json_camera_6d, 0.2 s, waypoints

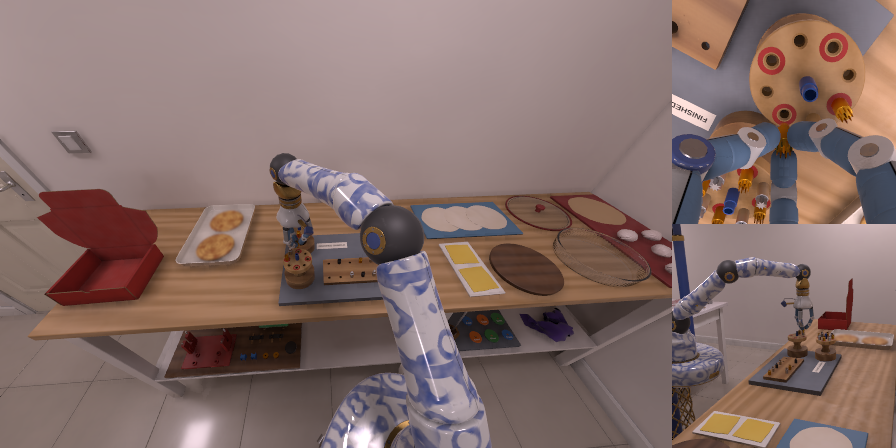R -123 54 725, 0 74 67, -100 5 -7, 7, tips 0 -12 146, 10 5 146, -10 6 146. Base. Camera 685, 0 -75 -66
{"arm": {"position": [-0.123, 0.054, 0.725], "rotation": [0.086, 0.666, -0.741, -0.996, 0.055, -0.066], "gripper": 0.007, "thumb": [0.000, -0.012, 0.146], "index": [0.010, 0.005, 0.146], "middle": [-0.010, 0.006, 0.146]}, "base": [0.000, 0.000, 0.000]}

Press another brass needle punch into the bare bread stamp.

{"arm": {"position": [-0.124, 0.054, 0.725], "rotation": [0.073, 0.669, -0.740, -0.997, 0.042, -0.061], "gripper": 0.000, "thumb": [0.000, -0.003, 0.142], "index": [-0.003, -0.002, 0.138], "middle": [0.003, -0.001, 0.139]}, "base": [0.000, 0.000, 0.000]}
